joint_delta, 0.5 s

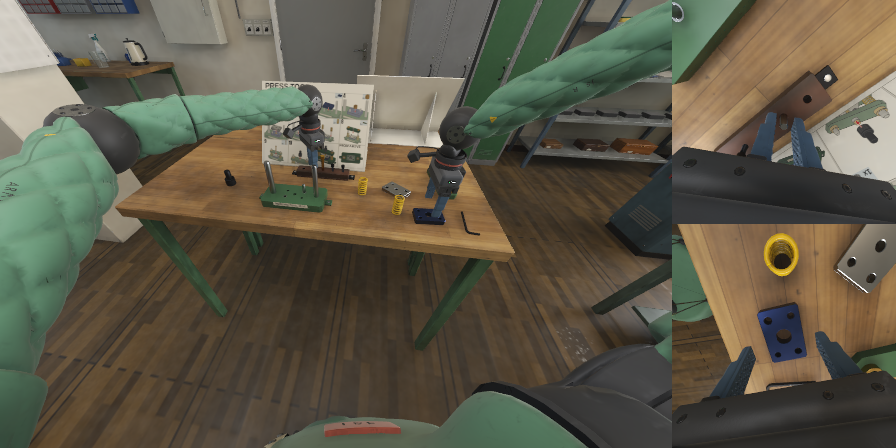R joints -22 133 6 128 -66 51 -32, 577 -400 918, 0 0 -100, 96 -29 0, 76. L joints 96 12 -97 72 97 -86 -15, 899 -101 908, 0 0 -100, 97 26 0, 21. Torso joints 551. Camera 144 -22 1315, 71 -15 -69, -21 -98 0

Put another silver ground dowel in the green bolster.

L504500504499502495500479
